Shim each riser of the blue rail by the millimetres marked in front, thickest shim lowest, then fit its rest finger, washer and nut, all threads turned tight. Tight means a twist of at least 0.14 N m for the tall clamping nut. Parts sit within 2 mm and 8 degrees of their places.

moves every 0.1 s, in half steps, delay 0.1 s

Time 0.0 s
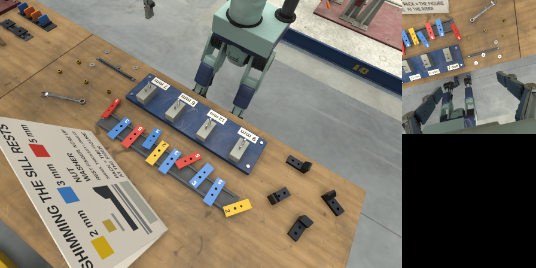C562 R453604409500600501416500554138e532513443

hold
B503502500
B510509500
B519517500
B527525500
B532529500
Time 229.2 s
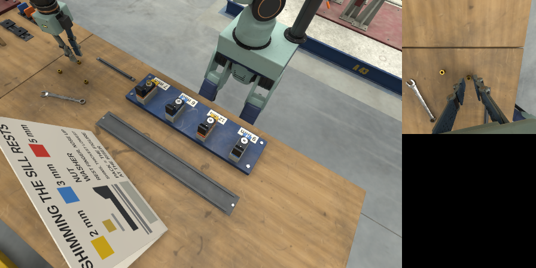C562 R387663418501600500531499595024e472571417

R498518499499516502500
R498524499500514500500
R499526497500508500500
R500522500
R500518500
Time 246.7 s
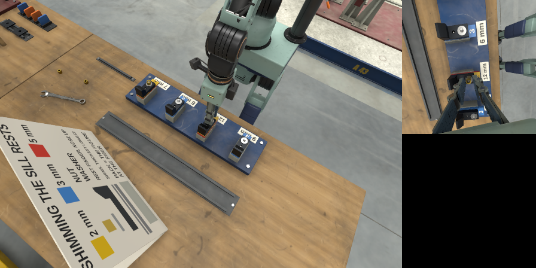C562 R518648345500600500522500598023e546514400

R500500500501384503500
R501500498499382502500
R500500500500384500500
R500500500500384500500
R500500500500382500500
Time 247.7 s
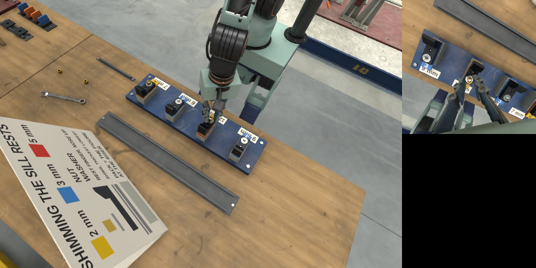C562 R519648345500600500408500462023e538514403

R500502500500384500500
R502500501502384501500
R500500500502384501500
R500500500500384500500
R500500500500384500500
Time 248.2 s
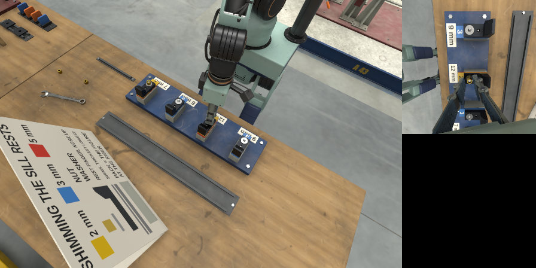C562 R519648344500600500491500400023e534515404

R500500500500390500500
R500500500500432500500
R500500500500476500500
R500500500
hold
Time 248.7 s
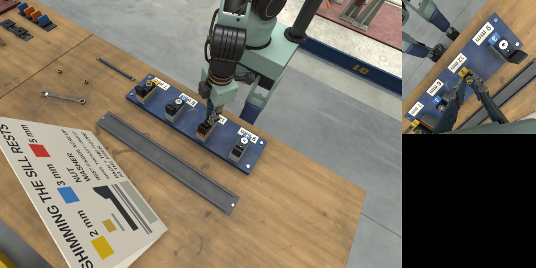C562 R519648344500600500542500409023e531516406

R500500500500502500486
R500500500
hold
hold
hold
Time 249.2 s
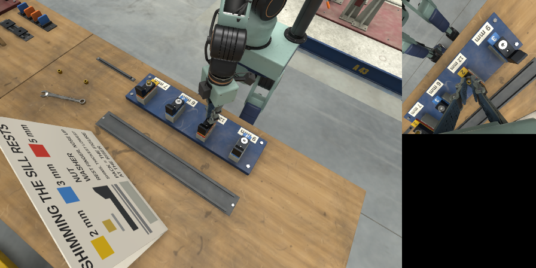C562 R519648344500600500542500409013e531516406

hold
R499500502500508500500
R499500502500548500500
R499500502500592500500
R499500502500614500500
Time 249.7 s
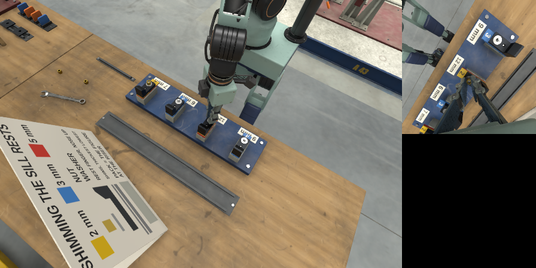C562 R519648344500600500508500400012e533515405

R499500502500616500500
R498500504500616500500
R498500504500618500500
R498500504500618500500
R498500504500618500500
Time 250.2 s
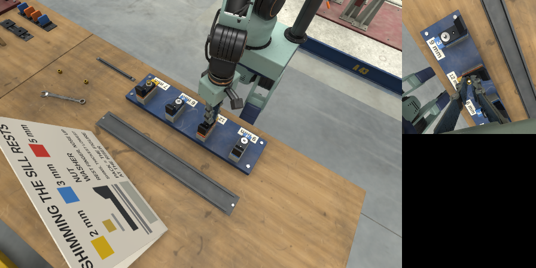C562 R519649344500600500416500446012e538515403

R500500504501618498500
R500500504501618498500
R500500504501620498500
R500500504501618498500
R502500505501618498500
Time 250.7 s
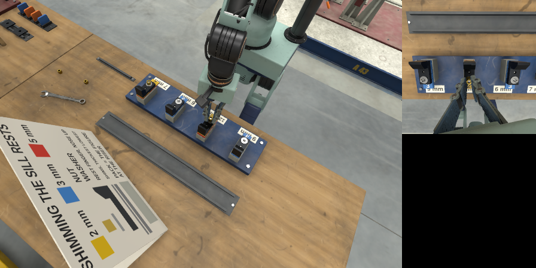C562 R518649344500600500419500559012e541514401

R502500505501618498500
R503500503501618498500
R503500503501616498500
R503500503501616498500
R503500503499618497500
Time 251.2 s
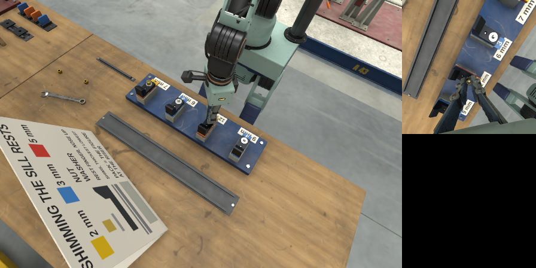C562 R518649344500600500504500600012e545514399

R504500502499618497500
R504500502501618498500
R504500502501618498500
R502500501501618498500
R502500501501618498500
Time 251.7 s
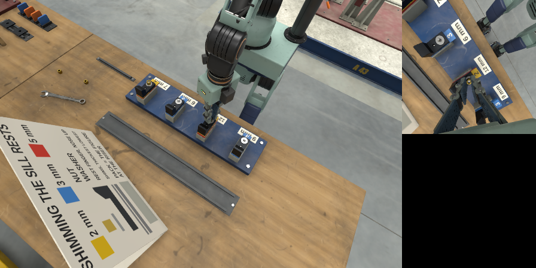C562 R518649345500600500591500542012e549514398

R502500501501610498500
R502500501501570498500
R500500500500526500510
hold
hold
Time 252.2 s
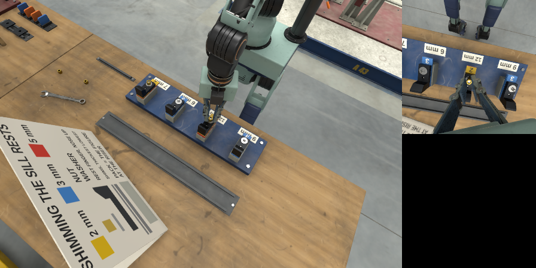C562 R518649345500600500600500490023e551514397

hold
R501500498500490500500
R500500500500450500500
R500500500500408500500
R500500500500388500500
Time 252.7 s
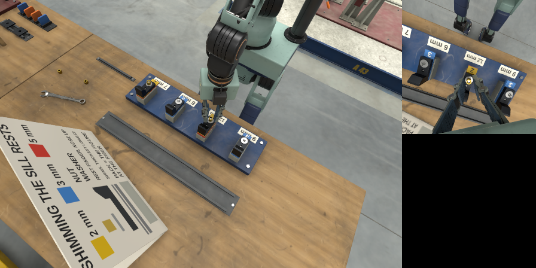C562 R518649345500600500597500526023e549514397

R500500500499384502500
R500500500499384502500
R500498500500384500500
R500500500500382500500
R500500500500384500500
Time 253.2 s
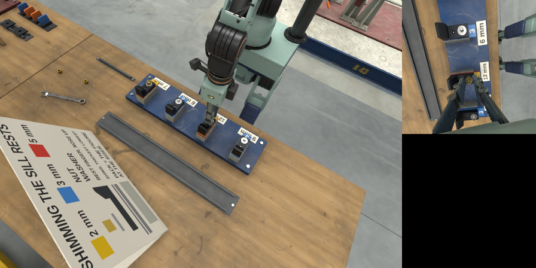C562 R518649345500600500522500598023e546514399

R500500500499384502500
R500500500499386502500
R500500500502384501500
R500500500502382501500
R500500500500384500500
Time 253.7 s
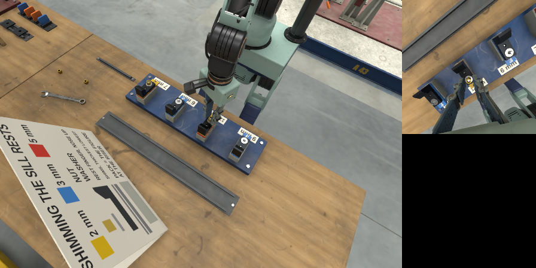C562 R518649345500600500423500564023e542514400

R500500500500384500500
R500500500499384502500
R500500500499384502500
R500500500500382500500
R500500500502384501500e477504508
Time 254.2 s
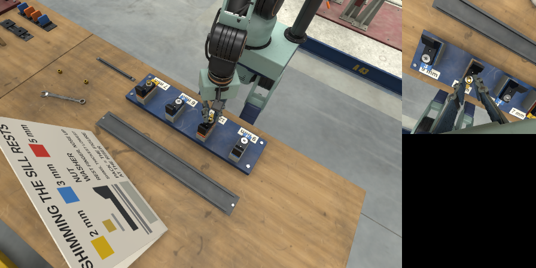C562 R519649345500600500407500462023e539514402

R500500500502384501500
R500500500500384500500
R500500500500384500500
R500500500499384502500
R500500500500384500500
